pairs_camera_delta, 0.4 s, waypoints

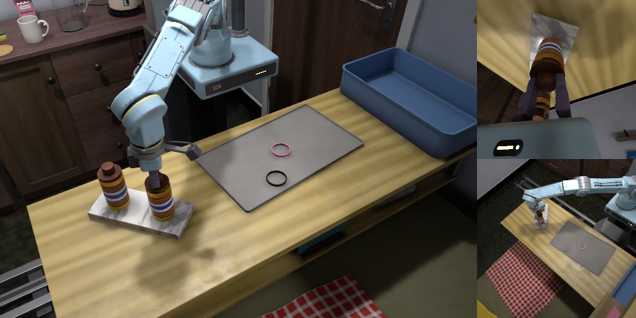R -181 48 878, 1 74 68, 19 66 -73, 28. Base. Camera 775, -2 -74 -68

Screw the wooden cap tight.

position x=-10 y=-1 z=+2 rotation rx=+0.8 ry=+35.1 rz=+31.8 grip=-7 | base forward=+0 left=+0 turn_left=+0.0
